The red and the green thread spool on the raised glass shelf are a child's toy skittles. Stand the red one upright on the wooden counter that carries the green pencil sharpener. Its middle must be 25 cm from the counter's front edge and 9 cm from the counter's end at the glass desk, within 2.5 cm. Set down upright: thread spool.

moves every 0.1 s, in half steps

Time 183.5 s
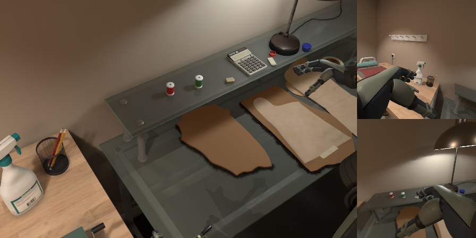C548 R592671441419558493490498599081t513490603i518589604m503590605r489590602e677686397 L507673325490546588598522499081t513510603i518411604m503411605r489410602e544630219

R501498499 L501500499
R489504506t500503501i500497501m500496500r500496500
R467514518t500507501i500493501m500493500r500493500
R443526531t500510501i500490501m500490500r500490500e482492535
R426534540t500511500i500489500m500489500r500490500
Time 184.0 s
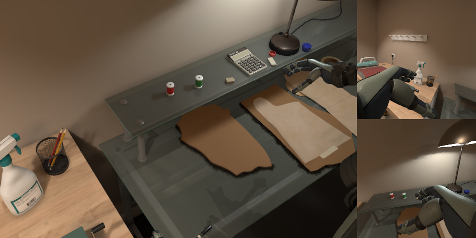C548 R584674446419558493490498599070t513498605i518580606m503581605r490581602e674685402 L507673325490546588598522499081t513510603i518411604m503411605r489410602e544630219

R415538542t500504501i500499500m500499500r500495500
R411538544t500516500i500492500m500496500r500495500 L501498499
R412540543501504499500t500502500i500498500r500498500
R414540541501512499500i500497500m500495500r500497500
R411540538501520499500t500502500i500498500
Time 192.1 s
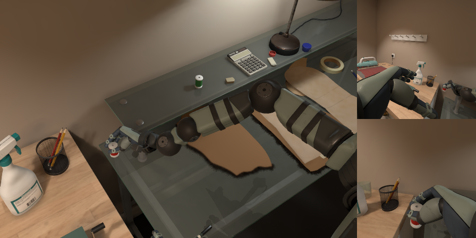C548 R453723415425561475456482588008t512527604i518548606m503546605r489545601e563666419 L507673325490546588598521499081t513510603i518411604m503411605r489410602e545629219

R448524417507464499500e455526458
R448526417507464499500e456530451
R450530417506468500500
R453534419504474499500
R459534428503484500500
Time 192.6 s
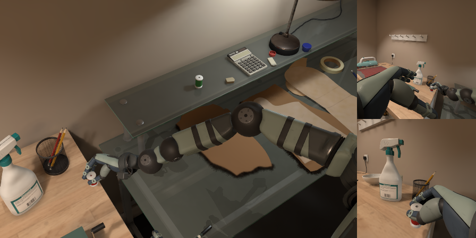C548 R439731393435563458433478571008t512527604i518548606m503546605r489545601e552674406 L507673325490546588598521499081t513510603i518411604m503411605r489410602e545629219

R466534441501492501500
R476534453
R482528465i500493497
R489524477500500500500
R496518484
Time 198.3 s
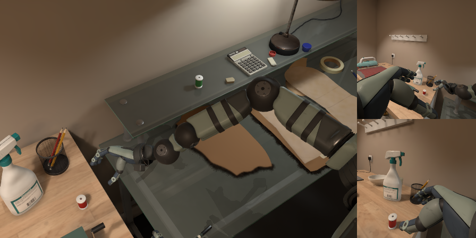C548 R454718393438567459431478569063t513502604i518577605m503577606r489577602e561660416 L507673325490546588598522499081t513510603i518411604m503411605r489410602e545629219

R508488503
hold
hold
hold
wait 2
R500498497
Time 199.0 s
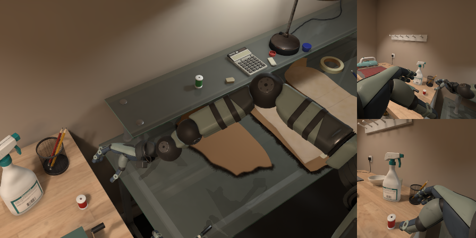C548 R454717394438567459431479569063t513502604i518577605m503577606r489577602e562659417 L507673325490546588598521499081t513510603i518411604m503411605r489410602e545629219

hold
hold
hold
hold
hold
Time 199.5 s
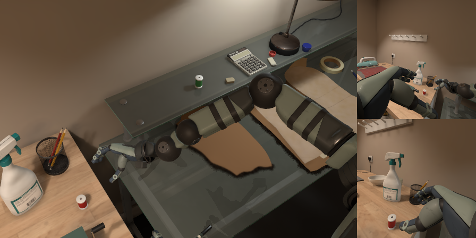C548 R454717393438567459431479569063t513502604i518577605m503577606r489577602e562659417 L507673325490546588598521499081t513510603i518411604m503411605r489410602e545629219

hold
hold
hold
hold
hold
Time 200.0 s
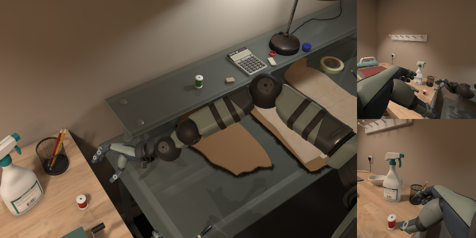C548 R454717393438567459431479569063t513502604i518577605m503577606r489577602e562659417 L507673325490546588598521499081t513510603i518411604m503411605r489410602e545629219

done
